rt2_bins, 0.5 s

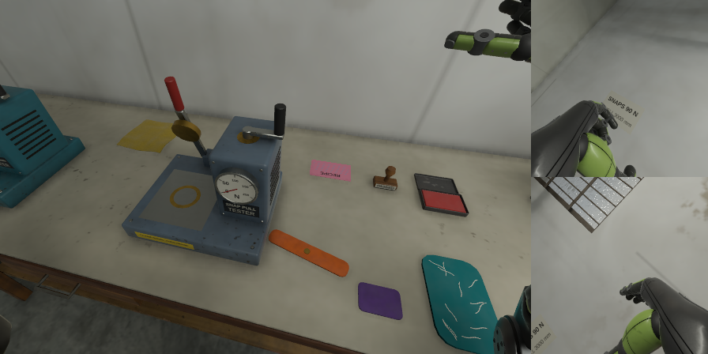R 464 -138 491, 58 80 14, 73 -59 35, 96, tips 15 -12 123, 21 106 124, 4 106 125, -13 107 122, -28 104 102. L 390 322 628, 94 -34 3, -29 -83 -48, 38, tips 15 -9 118, 16 -81 114, 6 -43 74, -10 -40 67, -21 -39 59. Camera 101 21 550, 70 17 -70, 24 -97 0

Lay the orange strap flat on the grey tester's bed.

0 128 128 128 128 128 128 0 128 128 128 128 128 128 128 128 128 128 128 128 128 128 128 153 60 70 172 175 104 210 129 116 126 129 138 129 128 128 125 128 127 125 128 128 126
